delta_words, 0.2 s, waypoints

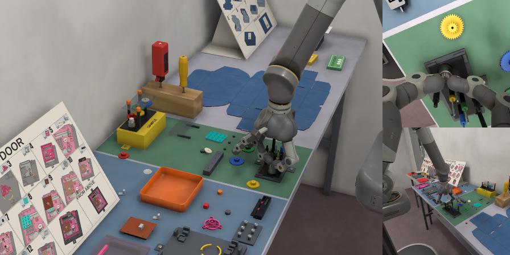R 235 961 1449, -2 100 2, -68 -3 74, 3, tips 0 -15 158, 30 111 168, 0 11 160, -30 111 168. Base. Camera 1002, 1 50 86, 100 -1 0

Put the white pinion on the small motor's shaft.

R up 2 tipaway 1 close 3t500504498i500493504m500495498r500492505 B499500500
